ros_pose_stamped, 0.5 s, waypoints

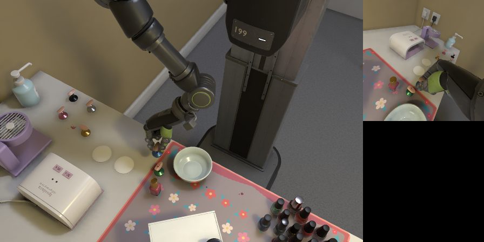R 384 -112 99, 35 17 -92, 22 -97 -10, 1, tips 17 41 113, 19 66 113, 7 50 66, -12 46 59, -26 45 54. Camera 754 191 876, -50 -31 -81, -52 85 0
pose: {position: {x: 0.3842, y: -0.1121, z: 0.0993}, orientation: {x: -0.975, y: -0.102, z: -0.185, w: 0.070}}
gripper: {position: 0.0011}
thumb: {thumb_x: 0.0166, thumb_y: 0.0405, thumb_z: 0.1133}
index: {index_x: 0.0187, index_y: 0.0658, index_z: 0.1125}
middle: {middle_x: 0.0066, middle_y: 0.0500, middle_z: 0.0659}
ring: {ring_x: -0.0119, ring_y: 0.0464, ring_z: 0.0591}
little: {little_x: -0.0262, little_y: 0.0449, little_z: 0.0539}

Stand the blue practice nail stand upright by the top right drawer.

pose: {position: {x: 0.3618, y: -0.2312, z: 0.0776}, orientation: {x: -0.976, y: 0.094, z: -0.195, w: 0.031}}
gripper: {position: 0.0000}
thumb: {thumb_x: 0.0176, thumb_y: 0.0447, thumb_z: 0.1121}
index: {index_x: 0.0189, index_y: 0.0619, index_z: 0.1118}
middle: {middle_x: 0.0066, middle_y: 0.0500, middle_z: 0.0664}
ring: {ring_x: -0.0120, ring_y: 0.0464, ring_z: 0.0593}
little: {little_x: -0.0261, little_y: 0.0449, little_z: 0.0538}
